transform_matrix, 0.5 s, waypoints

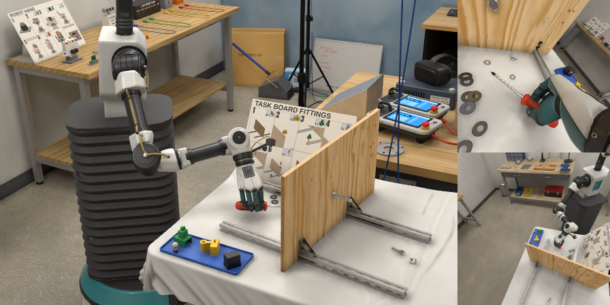R 432 -550 795, 14 1 -99, 7 -100 0, 16, tips 15 31 124, 17 62 125, 4 62 125, -12 61 121, -28 57 109. Base. Camera 180 -2319 1853, 8 90 -44, 99 -11 -3
matrix: 0.988 0.070 0.139 0.432 0.069 -0.998 0.013 -0.550 0.139 -0.003 -0.990 0.795; gripper: 0.016; thumb: 0.015 0.031 0.124; index: 0.017 0.062 0.125; middle: 0.004 0.062 0.125; ring: -0.012 0.061 0.121; little: -0.028 0.057 0.109
base: 0.000 0.000 0.000

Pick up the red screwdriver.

matrix: 0.985 0.007 0.171 0.435 -0.017 -0.990 0.140 -0.547 0.170 -0.141 -0.975 0.821; gripper: 0.001; thumb: 0.015 0.069 0.105; index: 0.020 0.036 0.113; middle: 0.005 0.050 0.120; ring: -0.012 0.057 0.120; little: -0.027 0.056 0.109
